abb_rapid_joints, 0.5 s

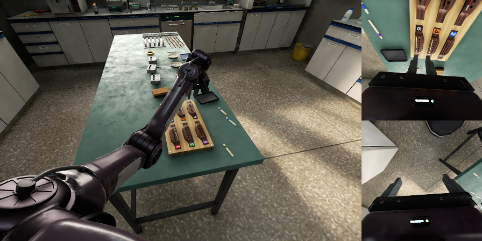R joints -11 141 20 105 -75 48 126, 436 -345 289, 0 0 -100, 0 100 0, 110. L joints 52 10 -7 67 -6 -103 47, 699 299 140, 26 23 -94, -69 73 -1, 20. Torso joints 702. Camera 128 40 568, 63 36 -69, 49 -87 0
T_ROB_R: MoveAbsJ [-11.2,141.3,20.1,104.8,-75.2,48.2,126.3], vmax, fine, tool0;
T_ROB_R: g_MoveTo 110.0;
T_ROB_L: MoveAbsJ [52.0,9.7,-7.3,67.4,-5.7,-103.4,47.5], vmax, fine, tool0;
T_ROB_L: g_MoveTo 19.8;
Set_torso [702.4];

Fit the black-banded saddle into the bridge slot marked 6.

Stop;
